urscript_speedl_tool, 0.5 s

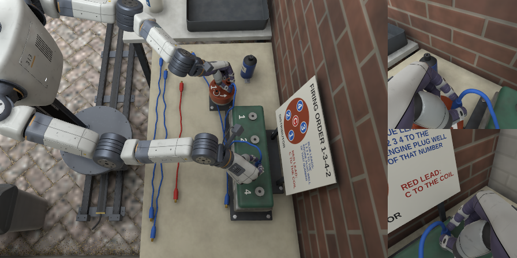R 178 859 208, 52 78 36, 58 -1 -82, 2, tips 19 34 124, 16 58 125, 6 45 63, -10 43 56, -22 41 51. L 105 870 507, 48 78 -40, -64 0 -77, 6, tips 20 -31 125, 16 -58 125, 6 -45 63, -10 -43 56, -22 -42 51. Base. Camera 1031, -3 93 36, 100 3 0

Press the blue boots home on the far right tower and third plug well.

speedl(in_tool([-0.006, -0.003, 0.007, 0.00, 0.00, 0.00]), a=5) # right
rq_move(221) # right
set_thumb([-0.006, -0.011, 0.001]) # right
set_index([-0.003, 0.019, -0.001]) # right
set_middle([0.000, -0.003, 0.018]) # right
set_ring([0.000, -0.006, 0.016]) # right
set_little([-0.001, -0.002, 0.009]) # right
speedl(in_tool([-0.009, -0.002, 0.012, 0.00, 0.00, 0.00]), a=5) # left
rq_move(222) # left
set_thumb([-0.007, 0.009, 0.001]) # left
set_index([-0.002, -0.014, 0.001]) # left
set_middle([0.000, 0.003, 0.011]) # left
set_ring([0.000, 0.006, 0.016]) # left
set_little([0.001, 0.003, 0.011]) # left
set_base([0.000, 0.000, 0.000])
